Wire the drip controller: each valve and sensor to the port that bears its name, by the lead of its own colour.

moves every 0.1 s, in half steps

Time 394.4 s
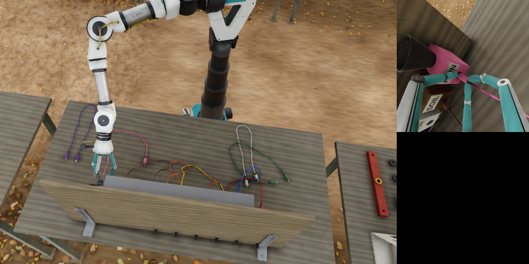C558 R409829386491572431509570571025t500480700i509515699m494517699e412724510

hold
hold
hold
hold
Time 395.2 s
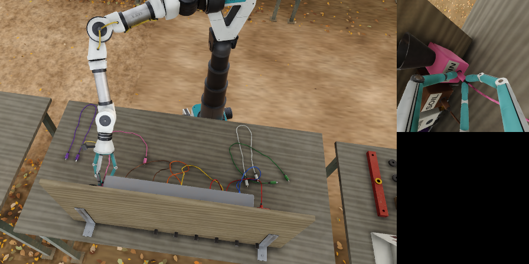C558 R410830386491571430509570570016t500479700i508508698m492509699e411724511

R503506513
R504506515
R503504513
R503500510
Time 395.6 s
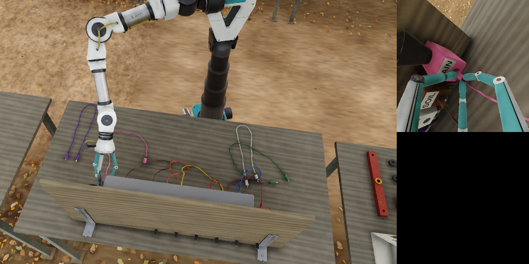C558 R410831388491570430509571570012t500479700i508502698m493503698e411725512

hold
hold
hold
Rt500502500i510509502m489508501
Ri512510502m488509501
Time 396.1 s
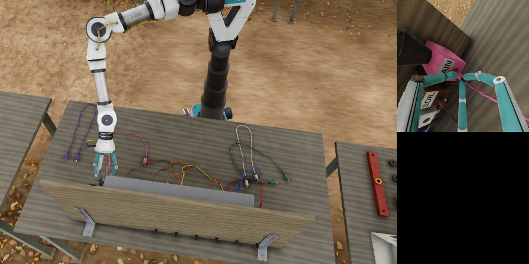C558 R410831388491570430509571570016t500480700i510506698m490506698e411725513

Ri513511502m486510501
Ri505503501m495503501
R502492506i499499500m501499500
R504484518i497497500m504497500
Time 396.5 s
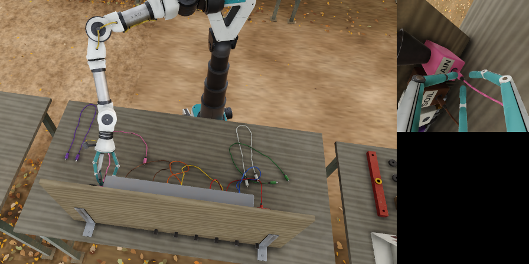C558 R410831389491570430509571570028t500481700i518511700m482511700e410725513

R507472535
R511458555
R523454574
R539456594i499500500
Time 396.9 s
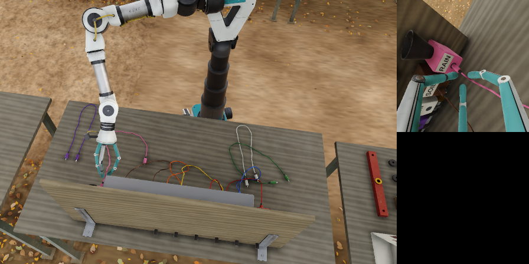C558 R412825398490570430509571570025t500481700i517509700m484509699e407720520

R558468605
R574484610e484476564
R586498608502498499500e488486553
R590506607e491492543
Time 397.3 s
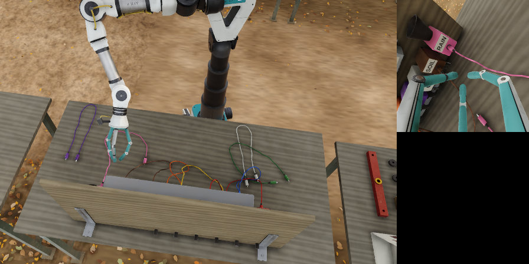C558 R425824416491571430508571570025t500481700i516510700m484509699e404716532

R590508604
R590508607499498498500
R592510606
R592514606
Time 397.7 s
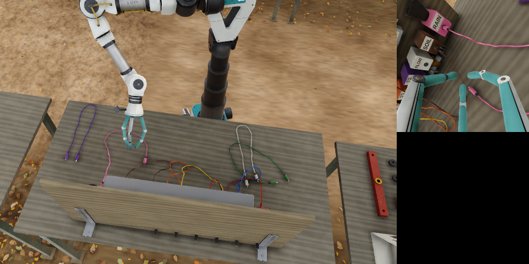C558 R440826434491570430508571570025t500481700i516510700m484509699e403714537

R589522600502498499500
R588532591502496499500
R575542568
R557550537
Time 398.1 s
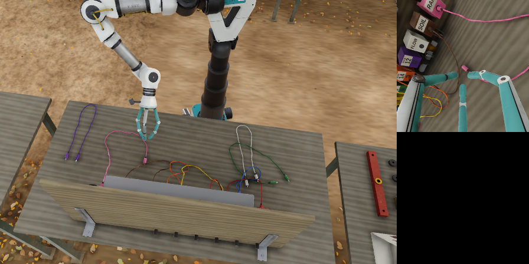C558 R454832448493571430507571570025t500481700i516510700m484509699e404717533

R533546512
R516530500
hold
hold
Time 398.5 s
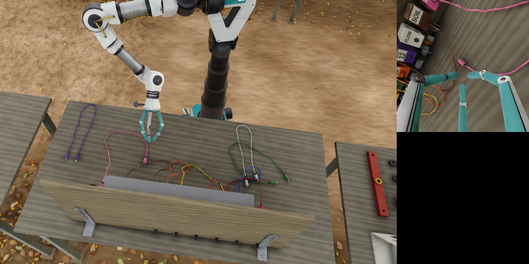C558 R457837449493571430507571570025t500481700i516510700m484509699e405721527

hold
hold
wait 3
R501500502
hold
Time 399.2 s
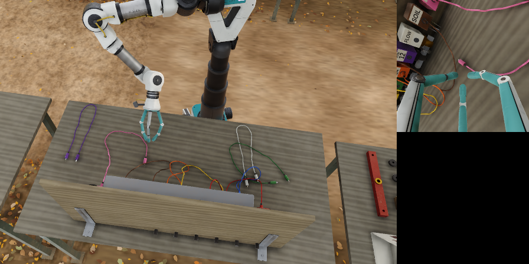C558 R456837449493571430507570571025t500481700i516510700m484509699e405721527

hold
hold
hold
R497506480t500506500i495497500m504498500
R489516457
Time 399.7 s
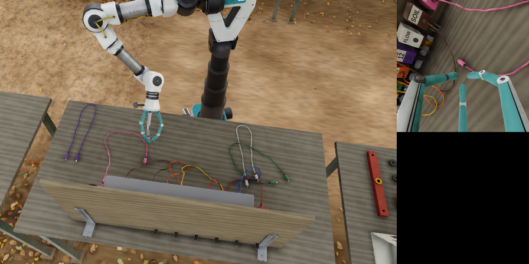C558 R456838447493571430507570571020t500484700i514508700m486508699e405722527

R483526437498498501500m504498500
R481534431t500510497i488493496m512493496
R483542437t500501500i500499500m501499500
R487550449500498500500t500499500i502501500
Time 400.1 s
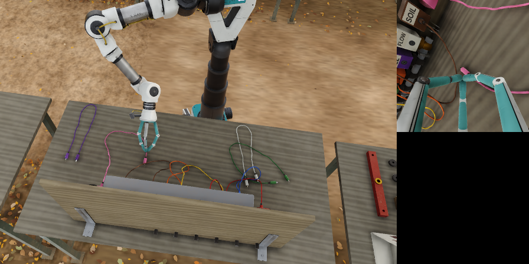C558 R453844436493571429506571570005t500491699i507504698m493504698e407725521

R494550467
R497546480
R500536490e516518472
R501526494
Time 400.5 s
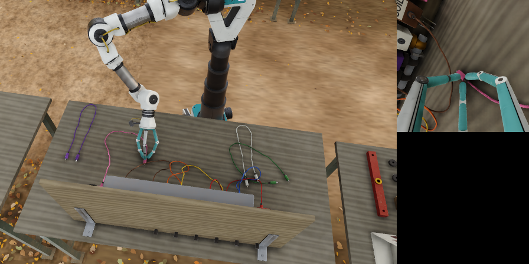C558 R452852432494571429506571570013t500488699i511507699m489506699e410730515

R502514499
hold
Ri500501501
hold
Ri500502501m499503501
Ri500503501
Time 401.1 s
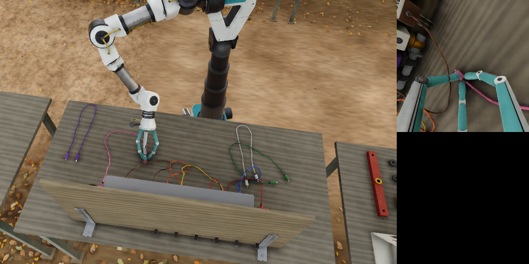C558 R452853431494571429506571570012t500487699i511504699m489504699e411731513

Rt500485500i478490490m522490490
Rt500488498i477490489
Rt500487498i480491490
Rt500495500i481498493m519497493
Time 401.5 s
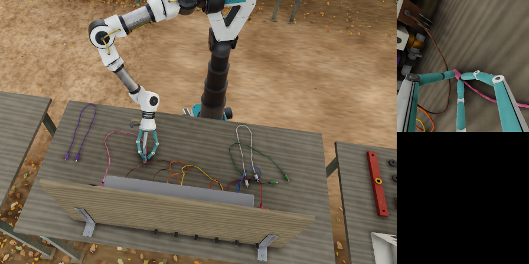C558 R452854431494571430506571570016t500473698i507498696m492498696e411731513

Rt500498501i482500494m519499493
Rt500501501
hold
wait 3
R502488516
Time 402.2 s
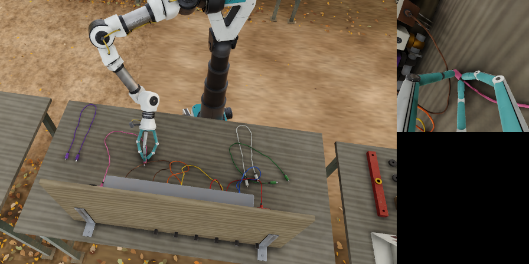C558 R452854431494571430506571570015t500473699i508499697m493499697e411731513

R503476533
R504454548
R506434549
R507410522
